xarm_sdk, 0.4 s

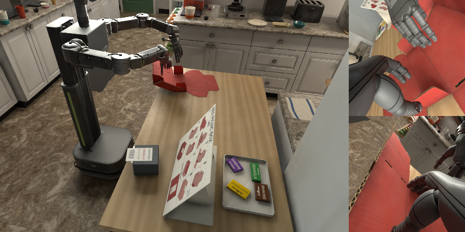R 529 76 982, -1 0 -100, 6 100 0, 81, tips 13 -11 103, 18 89 104, 3 89 105, -11 90 102, -24 88 86. L 592 220 1004, 16 7 -98, -37 93 0, 44, tips 13 -11 104, 20 -67 105, 5 -68 105, -8 -33 55, -18 -33 50. Base. Camera 847 -1320 1757, -13 76 -63, 98 19 3
right.set_servo_cartesian([529.1, 76.0, 982.0, -179.8, -0.3, 176.7])
right.set_gripper_position(850)
right.move_thumb(12.6, -10.8, 103.0)
right.move_index(17.8, 88.7, 104.1)
right.move_middle(2.8, 89.2, 105.3)
right.move_ring(-10.7, 89.8, 102.1)
right.move_little(-23.6, 88.0, 85.7)
left.set_servo_cartesian([592.2, 220.2, 1004.1, 179.9, 10.1, -158.5])
left.set_gripper_position(462)
left.move_thumb(12.7, -11.1, 104.2)
left.move_index(20.1, -67.3, 105.0)
left.move_middle(5.2, -67.6, 105.4)
left.move_ring(-8.3, -33.3, 55.4)
left.move_little(-17.6, -33.2, 49.7)
base.move(0.0, 0.0, 0.0)

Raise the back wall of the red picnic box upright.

right.set_servo_cartesian([527.3, 82.3, 916.0, -179.9, 0.0, 176.4])
right.move_thumb(12.5, -10.9, 103.0)
right.move_index(17.7, 88.9, 104.3)
right.move_middle(2.1, 89.7, 106.1)
right.move_ring(-10.7, 89.7, 102.1)
right.move_little(-23.4, 88.2, 85.6)
left.set_servo_cartesian([592.2, 220.0, 1003.9, 179.8, 10.1, -158.5])
left.set_gripper_position(459)
left.move_thumb(12.5, -11.2, 104.4)
left.move_index(20.2, -67.0, 105.2)
left.move_middle(5.2, -67.3, 105.3)
left.move_little(-18.3, -33.2, 49.0)
